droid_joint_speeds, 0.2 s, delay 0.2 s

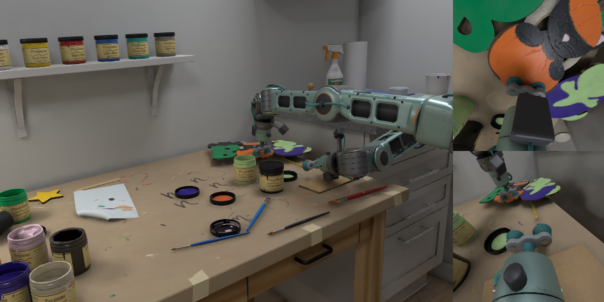R joints 73 -14 79 80 -16 105 88, 565 166 38, 94 -18 -29, -19 -98 -1, 40. L joints 97 -3 -7 18 -22 -66 19, 790 185 29, 18 -4 -98, -9 -100 2, 0. Torso joints 501. Camera -271 1084 443, 79 -55 -27, -59 -81 -5

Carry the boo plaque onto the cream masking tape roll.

[-0.23, 0.27, 0.58, 0.58, 0.05, -0.19, -0.53, 0.00, 0.00, 0.00, 0.00, 0.00, 0.01, 0.00, -0.01, 0.00, 0.000]
